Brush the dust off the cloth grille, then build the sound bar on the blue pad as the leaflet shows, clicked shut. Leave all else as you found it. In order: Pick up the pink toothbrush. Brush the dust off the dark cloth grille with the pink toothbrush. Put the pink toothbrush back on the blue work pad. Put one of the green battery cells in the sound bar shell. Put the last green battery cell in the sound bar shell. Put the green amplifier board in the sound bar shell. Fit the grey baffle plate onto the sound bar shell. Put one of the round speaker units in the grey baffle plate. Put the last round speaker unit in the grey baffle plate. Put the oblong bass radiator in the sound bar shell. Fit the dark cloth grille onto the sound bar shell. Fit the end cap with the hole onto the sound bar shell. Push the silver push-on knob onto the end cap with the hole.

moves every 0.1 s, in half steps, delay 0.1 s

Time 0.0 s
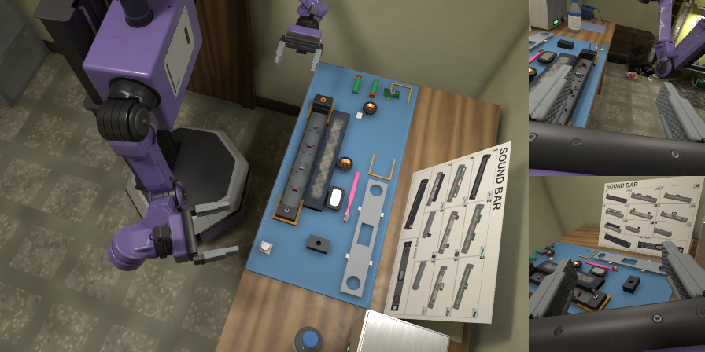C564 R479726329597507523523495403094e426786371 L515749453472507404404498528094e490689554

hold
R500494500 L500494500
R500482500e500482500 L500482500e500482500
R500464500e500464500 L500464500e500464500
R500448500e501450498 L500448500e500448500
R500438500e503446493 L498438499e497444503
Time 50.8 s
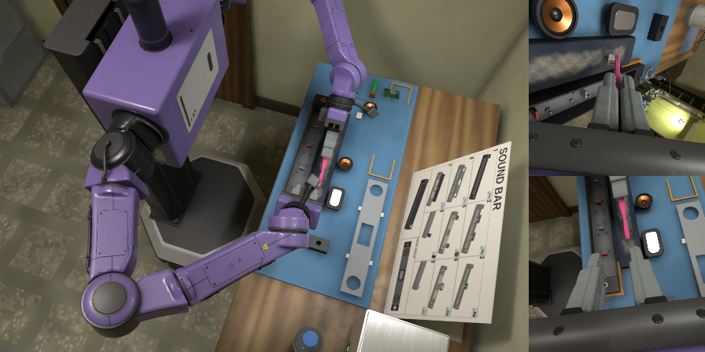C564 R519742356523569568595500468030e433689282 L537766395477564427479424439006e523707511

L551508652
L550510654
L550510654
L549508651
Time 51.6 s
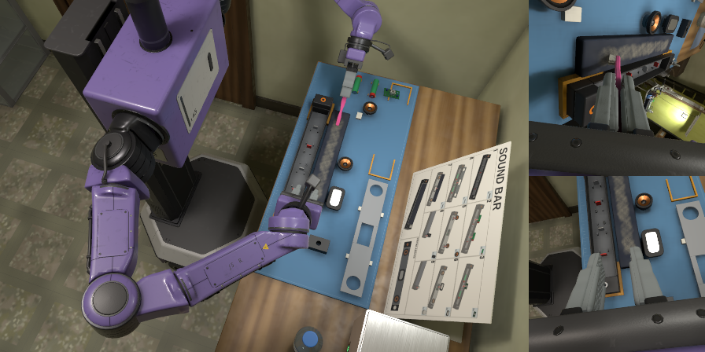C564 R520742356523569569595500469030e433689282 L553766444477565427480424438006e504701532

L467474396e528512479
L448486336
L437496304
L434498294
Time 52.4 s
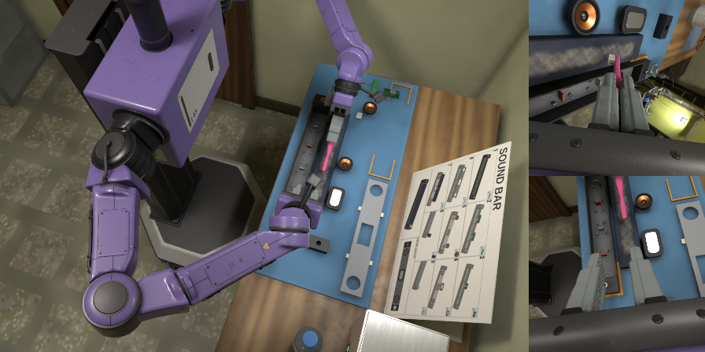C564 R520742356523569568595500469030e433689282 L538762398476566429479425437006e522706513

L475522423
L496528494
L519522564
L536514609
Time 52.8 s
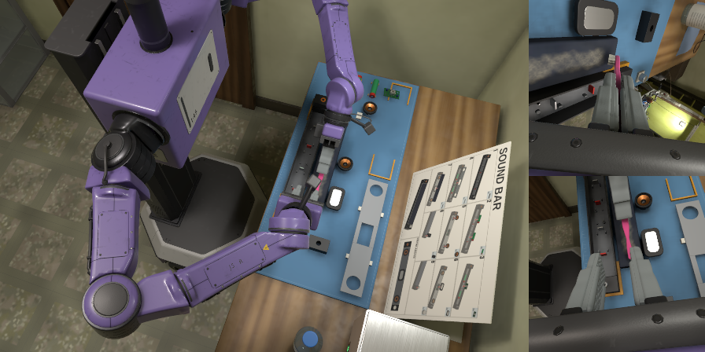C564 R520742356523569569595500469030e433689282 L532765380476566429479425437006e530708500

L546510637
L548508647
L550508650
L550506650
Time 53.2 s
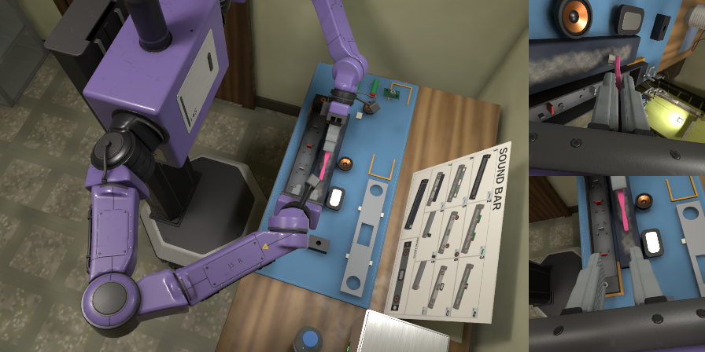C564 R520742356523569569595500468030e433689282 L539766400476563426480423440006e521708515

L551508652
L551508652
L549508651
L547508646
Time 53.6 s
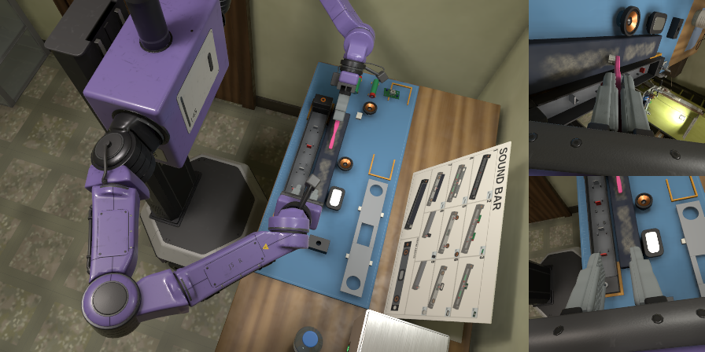C564 R520742356523569569595500469030e433689282 L547766425476563426480423440006e510703527

L539506622
L528506591
L517508554
hold
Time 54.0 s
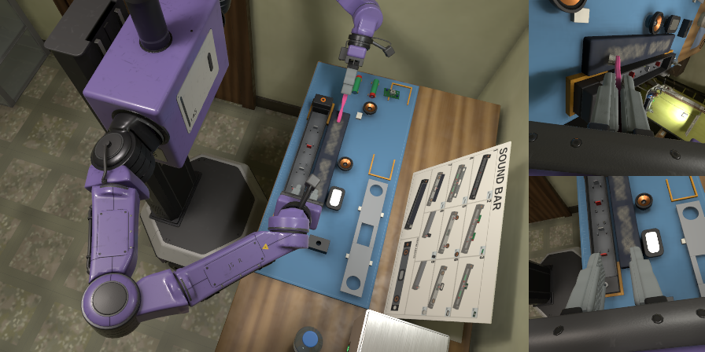C564 R520742356523569568595500469030e433689282 L553766445476564427480423439006e503701532

L506508513
hold
hold
L499494497
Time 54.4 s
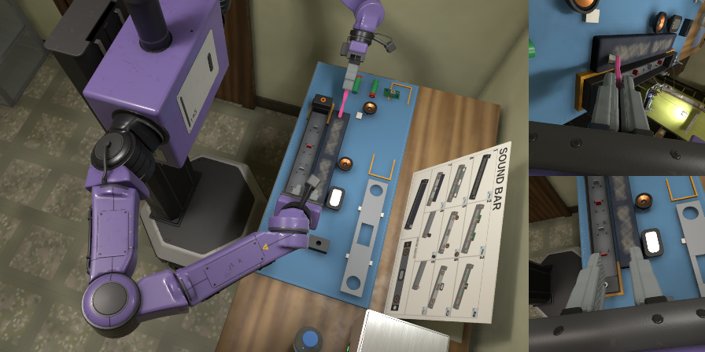C564 R520742356523569568595500468030e433689282 L554766448476564427480423439006e503701532

L493482480
L478476431
L462474375e534514475
L446484329
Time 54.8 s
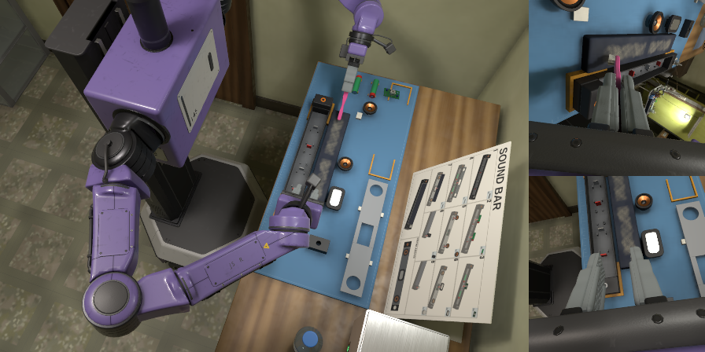C564 R520742356523569568595500469030e433689282 L552764442477566429479425437006e503700532

L438492307
L434496296
L432498295
L433502303
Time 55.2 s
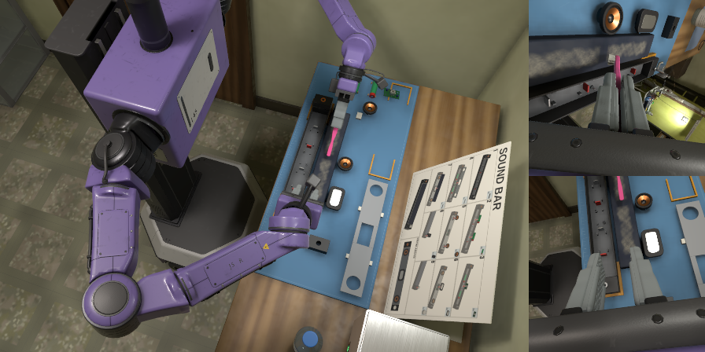C564 R520742356523569568595500469030e433689282 L542762409476566429479425437006e515704522

L440506318e577524374
L456518370
L478526433
L504526512
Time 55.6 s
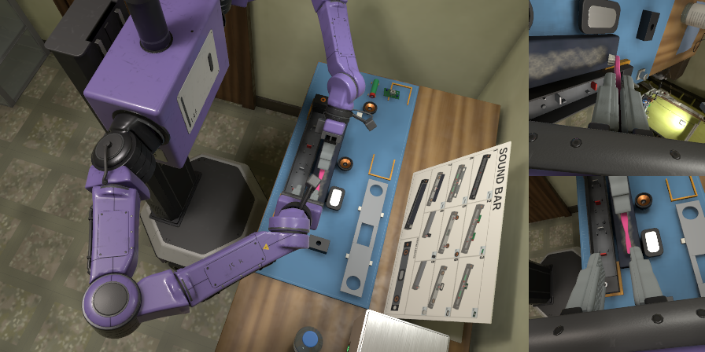C564 R520742356523569568595500468030e433689282 L532764381476566429479425437006e529708501

L523520572
L537512616
L545512639
L551512650
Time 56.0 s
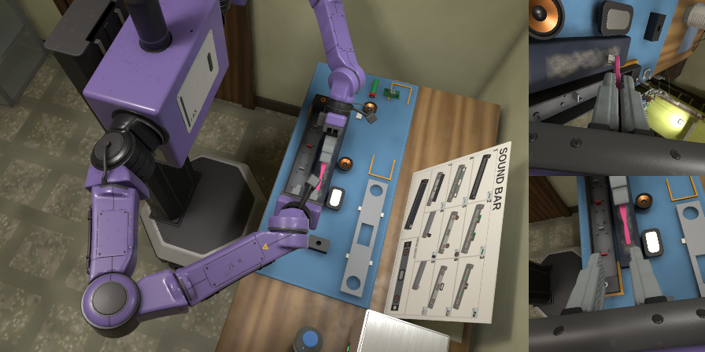C564 R520742356523569568595500468030e433689282 L536766392476564427480423439006e526709507

L551508652
L550510654
L550510654
L551508652
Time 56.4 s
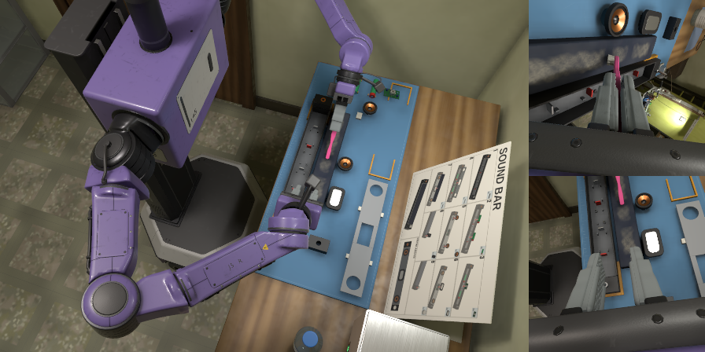C564 R520742356523569569595500468030e433689282 L544766416477565427480424439007e515706522

L551508652
L547502646
L541494627
L520482562
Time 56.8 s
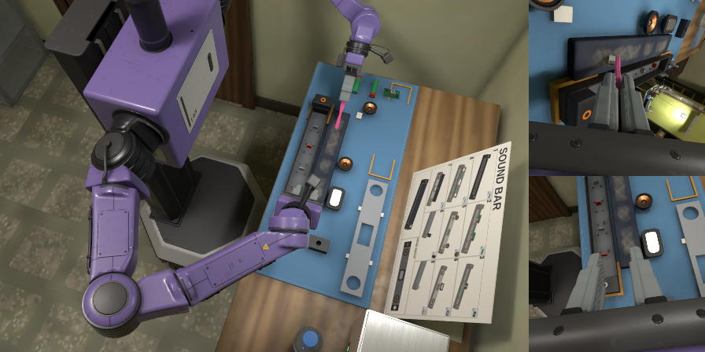C564 R520742356523569569595500469030e433689282 L552766441476564427480424439006e505702530

L495472485
L467474396
L448486336e553520459
L437496304e572532439
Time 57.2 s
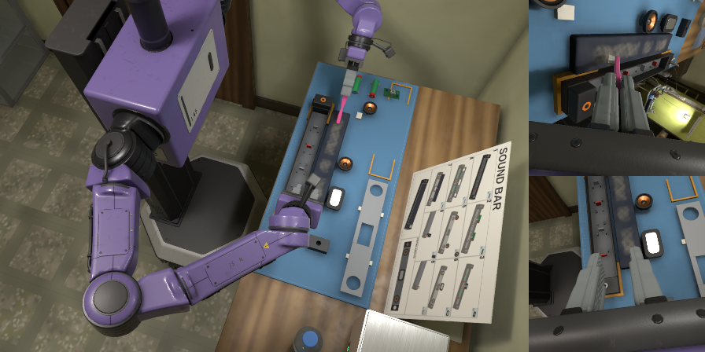C564 R520742356523569568595500469030e433689282 L551763437476566429480425437006e504701531

L434498294
L433498294
L433498298
L437504319
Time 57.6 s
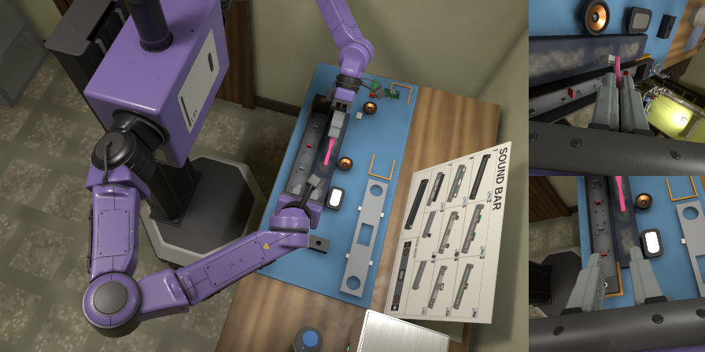C564 R520742356523569568595500469030e433689282 L539763402476566429479425437006e518706518

L449514354
L473522422
L499528493
L522522563
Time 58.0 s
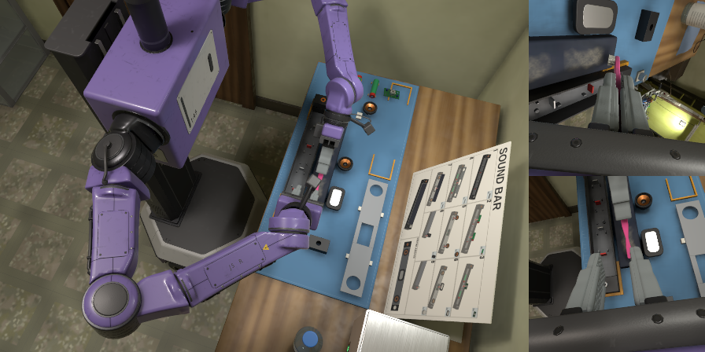C564 R520742356523569568595500469030e433689282 L532765379476566429479425437006e529709499

L536514609
L546510637
L548510649
L551508650
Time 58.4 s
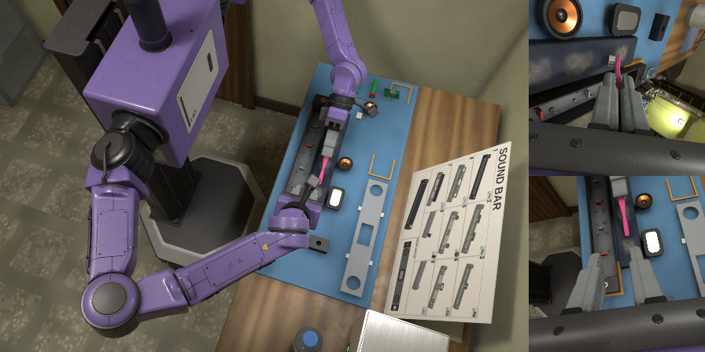C564 R520742356523569568595500468030e433689282 L537766396476564427480423439006e523709510

L551510652
L551508652
L549508651
L549508651
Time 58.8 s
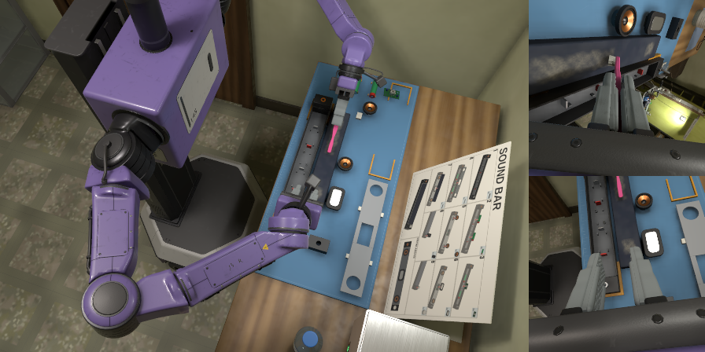C564 R520742356523569569595500469030e433689282 L546767421477564427480424439006e513705524

L547508646
L541508622
L530506592
L518508557
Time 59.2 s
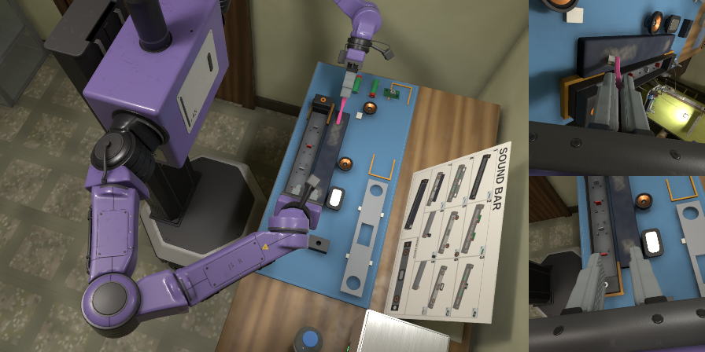C564 R520742356523569569595500469030e433689282 L553767443477565428480424439006e504702531

hold
hold
hold
hold
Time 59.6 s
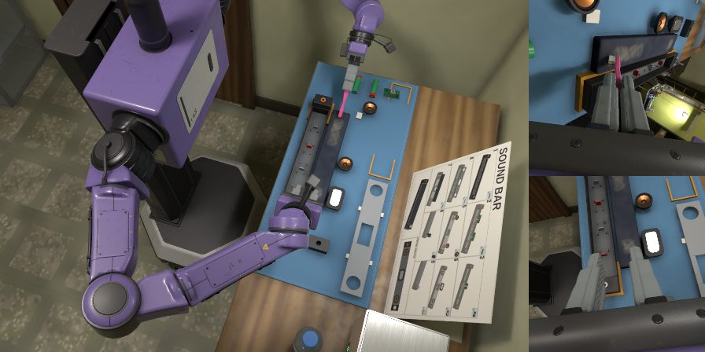C564 R520742356523569568595500469030e433689282 L554767448476564427480423439006e503701532

L500494496
L494482478
L477476428
L462474377e534512475
L444484330e554524457
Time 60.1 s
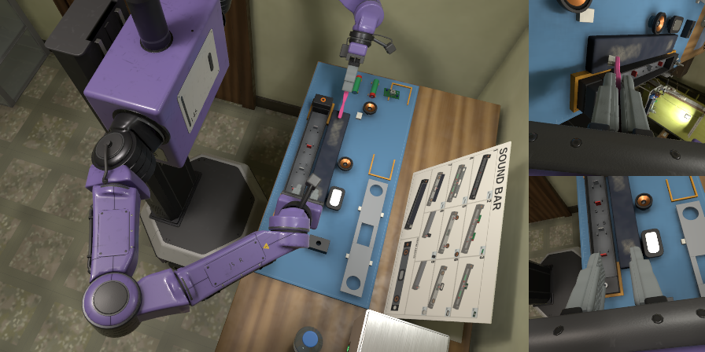C564 R520742356523569568595500469030e433689282 L553765444477566429480425437006e503701532

L438492307
L434498296
L433498294
L433500303
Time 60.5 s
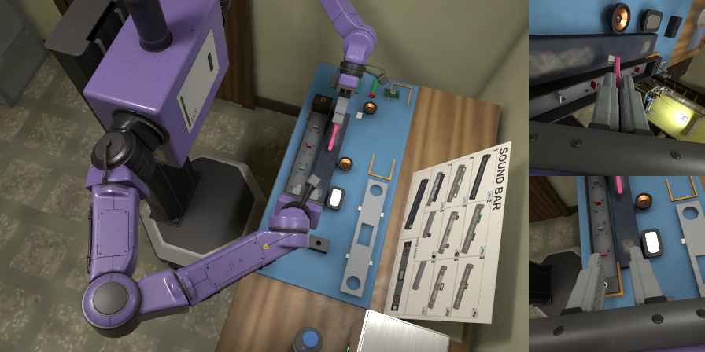C564 R520742356523569568595500468030e433689282 L543763413476566429479425437006e515705522

L439506320
L457516371
L476526432
L504526510
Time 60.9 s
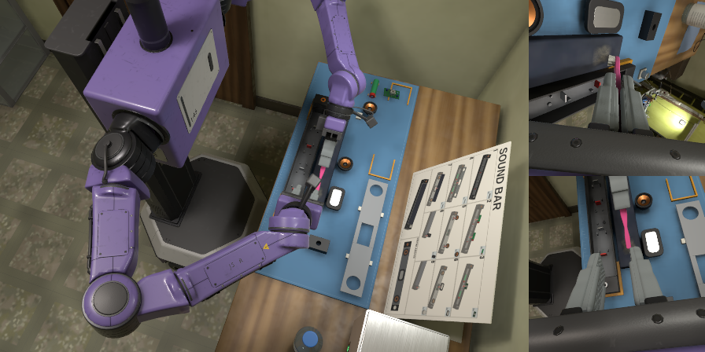C564 R520742356523569568595500468030e433689282 L532764382476566429479425437006e529709501

L523522572
L539512617
L543510638
L548510647
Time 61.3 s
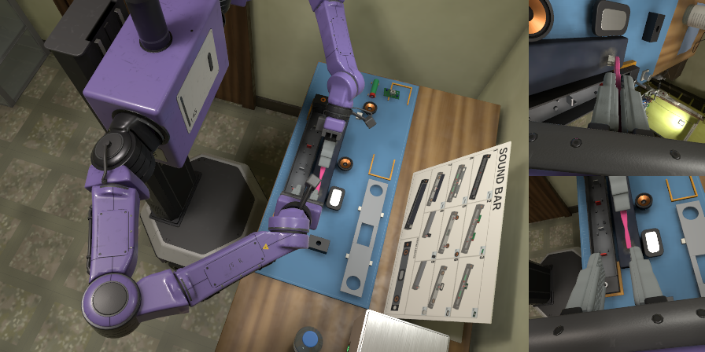C564 R520742356523569568595500469030e433689282 L534767388477565427479424439006e526710506

L551510650
L551508652
L550510654
L551508652
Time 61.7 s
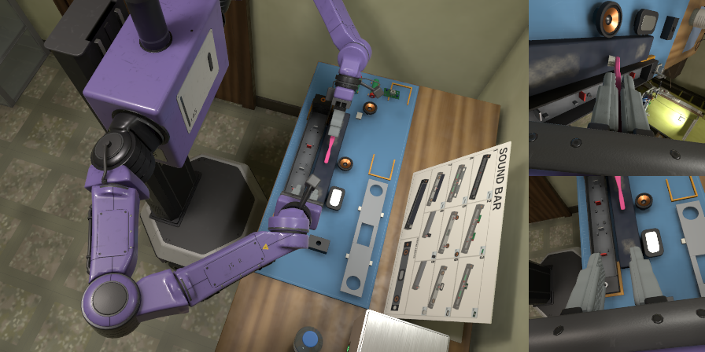C564 R520742356523569569595500468030e433689282 L543767412477564427480423439006e515706522

L549506651
L547502644
L541494627
L520482562
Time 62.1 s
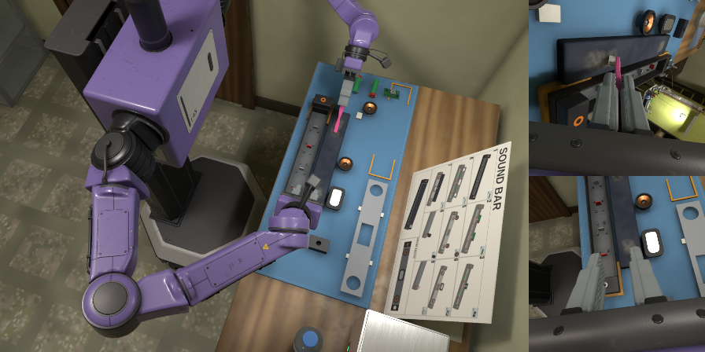C564 R520742356523569569595500469030e433689282 L551767437476563426480422440006e505702530

L495472485
L467476396e528512479
L449486337e551528460
L437496304e573534437
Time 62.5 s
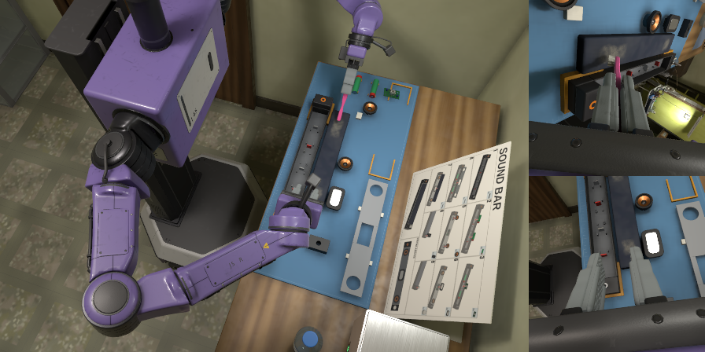C564 R520742356523569568595500469030e433689282 L552764440477566429480425437006e504701531

L434498296e586532416
L431496293e591530397
L431498297e590528379
L440504318
